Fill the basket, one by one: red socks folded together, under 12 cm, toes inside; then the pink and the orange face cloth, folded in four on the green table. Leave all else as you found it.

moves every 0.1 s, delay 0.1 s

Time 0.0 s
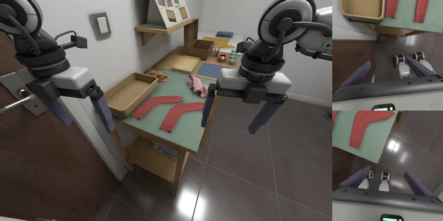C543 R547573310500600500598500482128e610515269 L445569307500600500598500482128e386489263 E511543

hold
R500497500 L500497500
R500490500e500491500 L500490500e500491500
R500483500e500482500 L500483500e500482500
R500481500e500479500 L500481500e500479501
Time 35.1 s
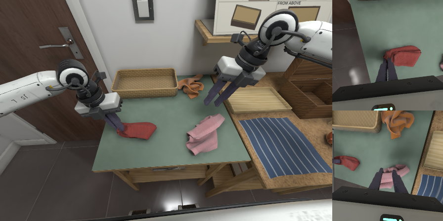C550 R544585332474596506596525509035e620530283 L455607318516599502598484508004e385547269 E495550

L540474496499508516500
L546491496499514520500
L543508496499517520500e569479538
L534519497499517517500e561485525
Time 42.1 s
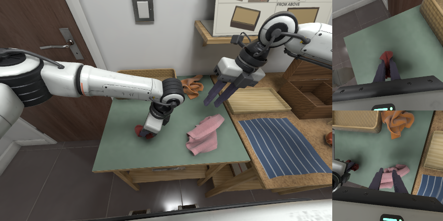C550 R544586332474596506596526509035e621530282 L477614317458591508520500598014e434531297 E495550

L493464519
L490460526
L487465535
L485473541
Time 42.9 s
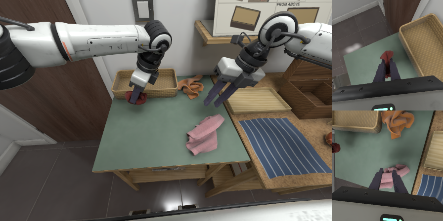C550 R544586332474596506596526509035e621530282 L467589344459591507520501598014e434520296 E495550

L483495546498521497500
L485499542497527496500
L487502537498530496500
L488504532499531496500
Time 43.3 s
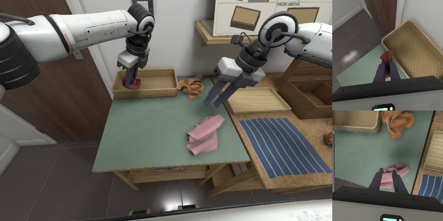C550 R544586332474596506596526509035e621530282 L460587362465593513541503591013e435521296 E495550

L489505528500531497500
L491506526501532498500
L491506526502531499500
L490506526502530499500
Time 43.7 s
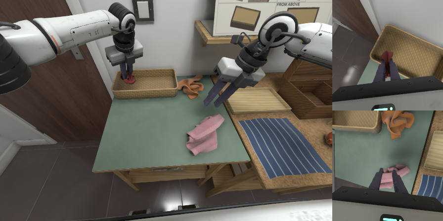C550 R544586332474596506596526509035e621530282 L454589377480595526581501558013e428523295 E495550

L491509525503529500500
L491515523504527501500
L495521517503519501500
L497526510502510501500
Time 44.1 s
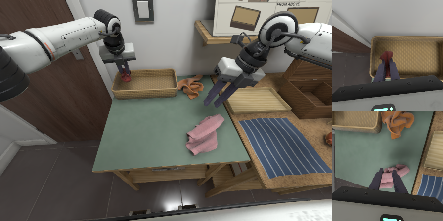C550 R544586332474596506596526509035e621530282 L450593388494593535598499519012e424528295 E495550

L499528506
L500529504501502500500
L500528502
L499524502
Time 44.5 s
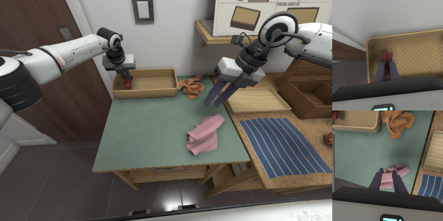C550 R544586332474596506596526509035e621530282 L449605391497593537599500510012e426535295 E495550

L500513501
L501504500
hold
hold
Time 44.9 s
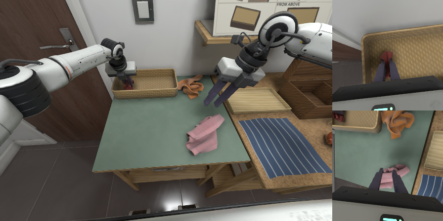C550 R544586332474596506596526509035e621530282 L449612392496593538599500510012e428539296 E495550

hold
hold
L500500500500501500511
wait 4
L500500500500500500497
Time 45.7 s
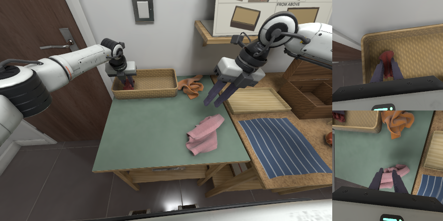C550 R544586332474596506596526509035e621530282 L449612392497593538600500510024e428539295 E495550

hold
hold
L500500500500500500509
hold
L500500500500500500525
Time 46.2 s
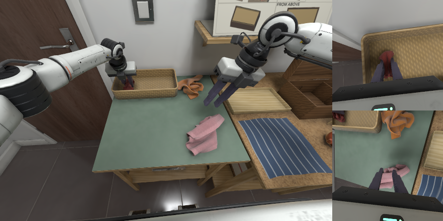C550 R544586332474596506596526509035e621530282 L449612392497593538600500510021e428539295 E495550

hold
L500499500
hold
L500500500500500500524
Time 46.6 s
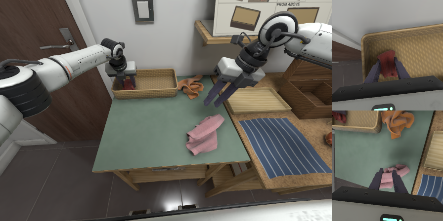C550 R544586332474596506596526509035e621530282 L449612392497593538600500510046e428539295 E495550

hold
L500500500
hold
L500499500
